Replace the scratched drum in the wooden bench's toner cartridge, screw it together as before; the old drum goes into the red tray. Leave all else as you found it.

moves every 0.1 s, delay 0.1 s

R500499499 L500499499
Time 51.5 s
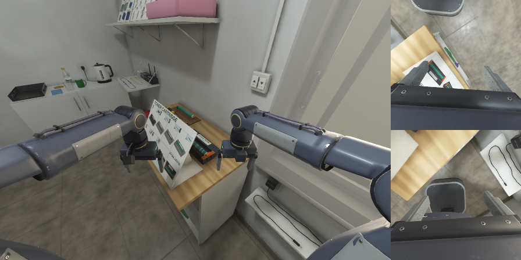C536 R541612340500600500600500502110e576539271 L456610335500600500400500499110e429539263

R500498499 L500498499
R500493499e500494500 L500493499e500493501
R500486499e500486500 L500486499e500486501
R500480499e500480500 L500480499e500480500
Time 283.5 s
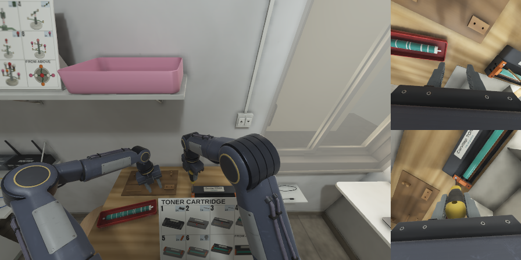C536 R500650358500600500565500424032e531552297 L452667353523597487585487551044e398582299

R487496502505488511500 L508478510487463486500e490507494
R478504505508481517500 L508478511487462485500
R471508507510474523500 L506478511487463485500
R466509506512470527500 L506479511487466486500
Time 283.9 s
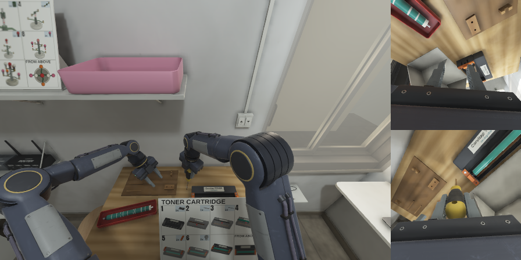C536 R492650360480598506578520441032e540552300 L455658358550586490541487590044e394583296

R465508505513469528500 L506480511488468488500
R467507504512471527500 L505485508491476491500
R470506503511473525500 L502490505494484494500
R478504503509479519500 L502495502497492497500
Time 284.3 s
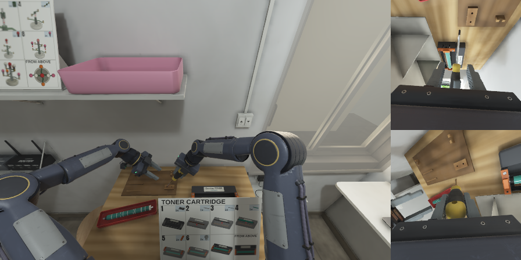C536 R477653362442581504580558483032e558563314 L457651362565576501500499600044e391581291

R486502502506485513500
R493500500503493507500
hold
hold
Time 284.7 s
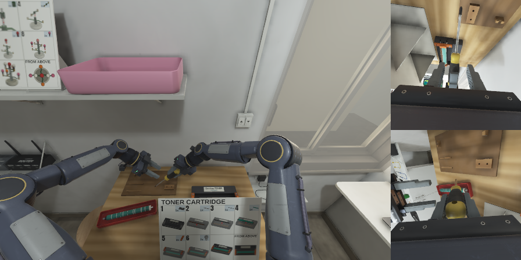C536 R471655363429571498571571502032e563571319 L457650362566575503495501600044e391581291

hold
L506505499
L512512499501501500500
L518518499
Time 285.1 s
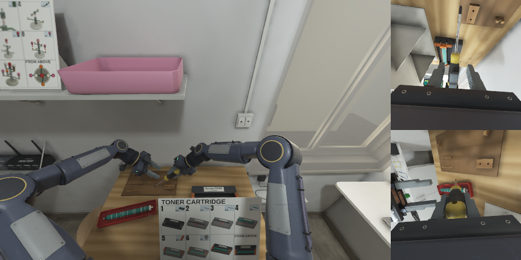C536 R472655363429571498571571502032e563571320 L458652362566575503495501600044e392582292

L520520499500501499500
L519517499500501499500
L514514499
L508507499
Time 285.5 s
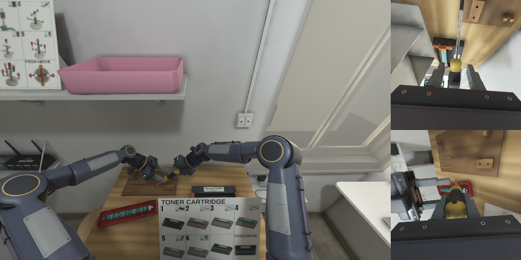C536 R472655363429571498571571502032e563571319 L466660362567574502497500600044e393587297

hold
L501499499
L501499499500500500474
hold
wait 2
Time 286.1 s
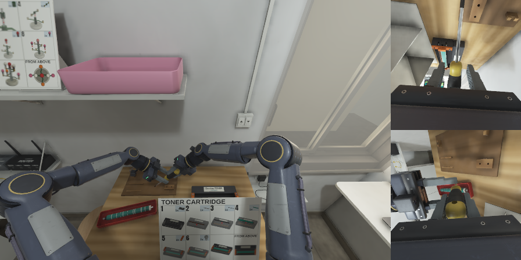C536 R472655363429571498571571502032e563571320 L467661362567574502497500600044e393587298

hold
hold
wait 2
R501499499500500501516 L501499499501500500493
L501499499501500500504
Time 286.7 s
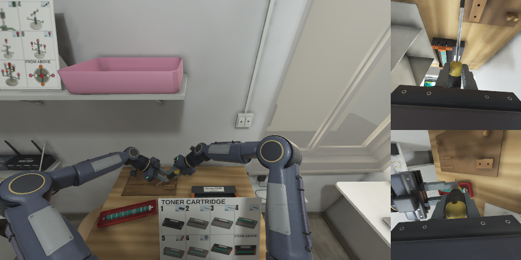C536 R472655363429571498571571502032e563571320 L467661362567574502497500600024e393587298

hold
R501499499500500500500
L500499499
hold
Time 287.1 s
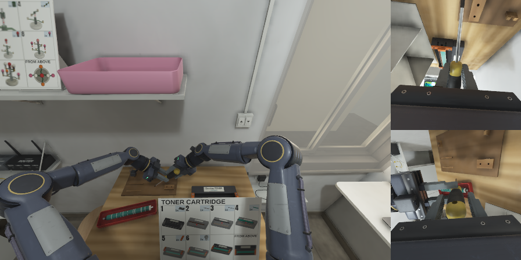C536 R472655363429570498570571502048e563571320 L467661363567574502497499600024e393587297

R504496499
R509491499
R517483499
R526476498500500499500
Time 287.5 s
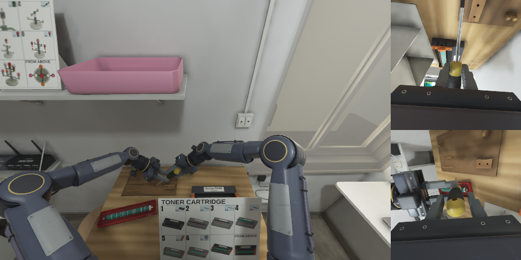C536 R475651363429570498570571502048e566569317 L467661362567574502497500600024e393587297

R534475497500500495500
R540480496500500489500
R545493491500500480500 L499500500499497501500
R551507487500500470500 L496502501498491502500
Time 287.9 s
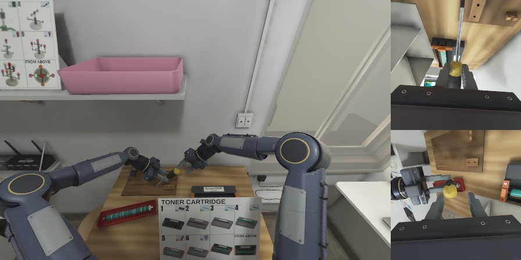C536 R492644361442581499581559502048e568558307 L467661363567574503495500600024e393587297

R553515486500500465500 L490504503496482504500
R553517485500501463500 L484506506495471506500
R545514487500501467500 L480508508494463507500
R533509491501500475500 L476509509493459508500
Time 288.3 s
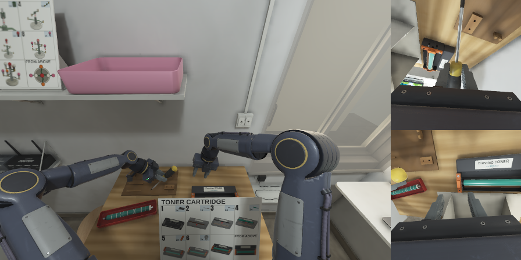C536 R513650356487599499599513501048e557550300 L461665365556580522457506590024e396577294

R520506495501500485500 L475510509492458508500
R510503497 L475510507492457508500
L475509506491458507500
L474508505491457507500
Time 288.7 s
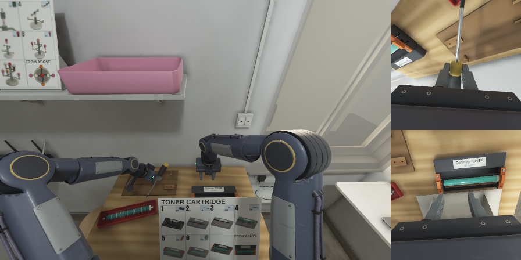C536 R518651355500600500600500501048e553550299 L449669369528588538412508547024e413561296

L473508505491456505500
L473508504491456503500
L474509504490456501500
L476510503490456499500
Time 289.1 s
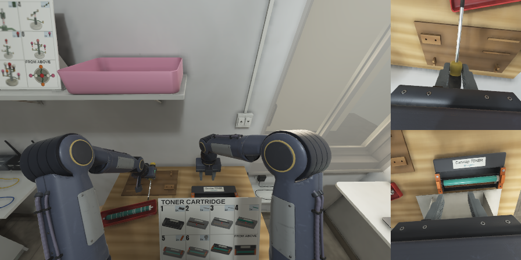C536 R518651355500600500600500501048e553550299 L438673371500594533402506483024e436556303

L478510502491457496500
L478510501491457494500
L479509501492458493500
L480509501492457492500
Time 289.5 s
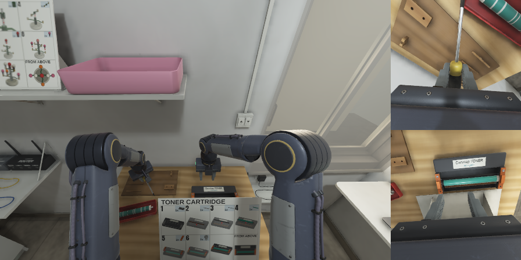C536 R518651355500600500600500501048e553550299 L428678372492598517432507427024e445562311

L480509501493458492500
L481509502493460492500
L484508501494465493500
L488509501495473495500
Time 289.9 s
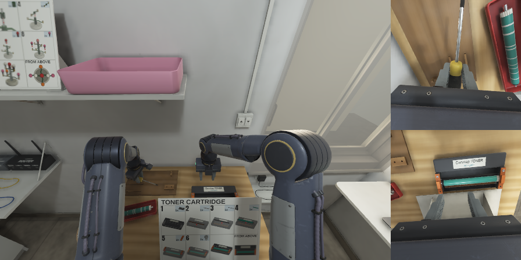C536 R518651355500600500600500501048e553549299 L420682373497600503486503401024e444570317

L493511500497483497500
L497514499499491499500
L499511499
L500505499
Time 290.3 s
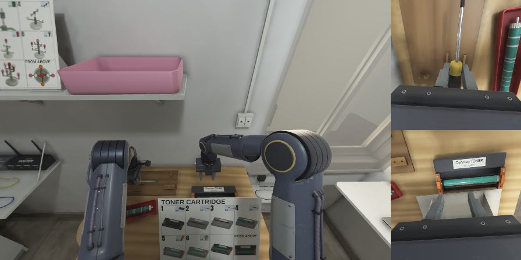C536 R518651355500600500600500502048e553549299 L418688373500600500503500400024e443576321

L501500499500500500500
L501499499
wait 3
R500500499
hold
hold
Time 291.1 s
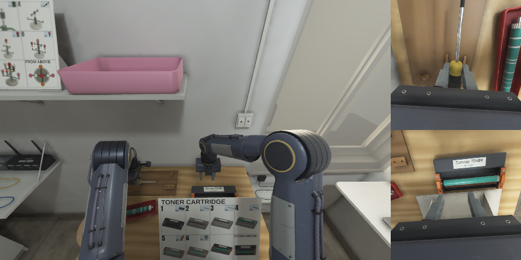C536 R517652355500600500600500502048e553550299 L418688373500600500503500400024e443576321

hold
R500499498 L501506499
L501514499
L500519499
L501520499
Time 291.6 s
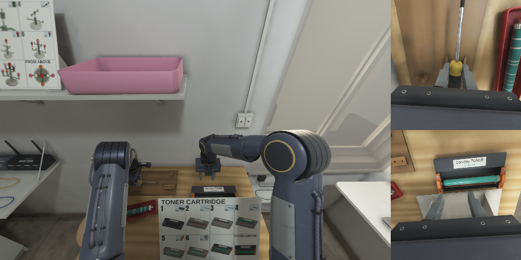C536 R517652355500600500600500502048e553549299 L418692373500600500503500400024e442580323

L501518499
L500515498500501500517
L500508499
hold
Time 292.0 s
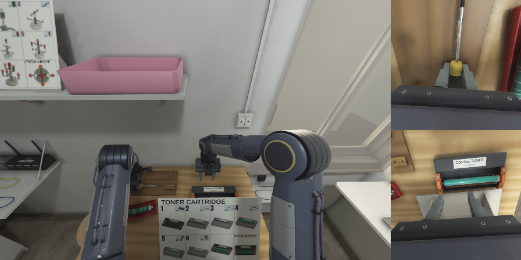C536 R517652355500600500600500502048e553549299 L418700373500600499502499400025e441584325

hold
hold
hold
L500491499
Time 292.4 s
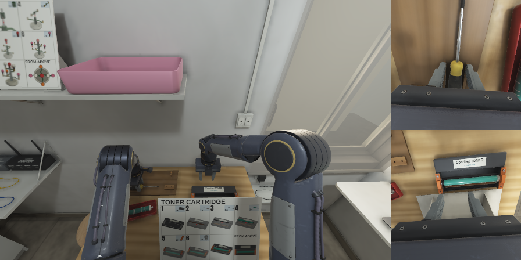C536 R517652355500600500600500502048e553549299 L418700373500600500502500400041e441584325

L500481499
L501467498
L501457497
L501452492
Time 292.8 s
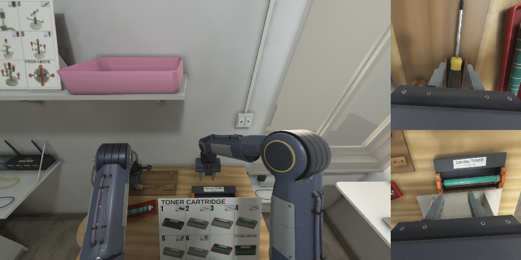C536 R517652355500600500600500501048e553549299 L418690373500600500502500400041e442575320

L501452486
L500454481
L500458480
L500468483
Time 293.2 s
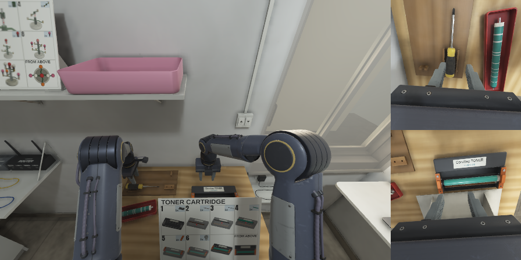C536 R517652355500600500600500502048e553550299 L418670367500600500502500400041e443561310

L501478489
L501490494
hold
hold
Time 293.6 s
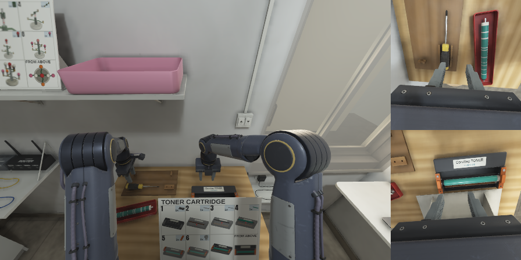C536 R517652355500600500600500501048e553550299 L418663363500600500502500400041e444557306

hold
hold
hold
hold
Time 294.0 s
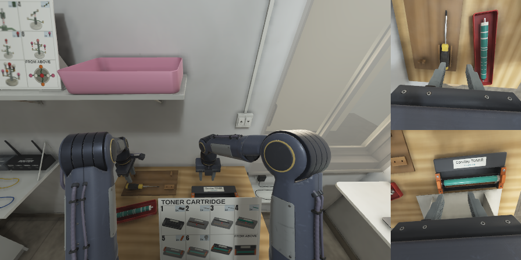C536 R517652355500600500600500501048e553550299 L418663363500600500502500400041e444557306

hold
hold
hold
hold
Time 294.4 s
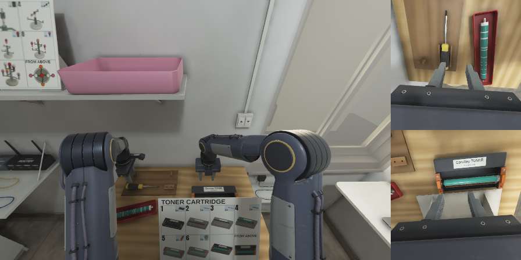C536 R517652355500600500600500502048e553550299 L418663363500600500502500400041e444557306

done
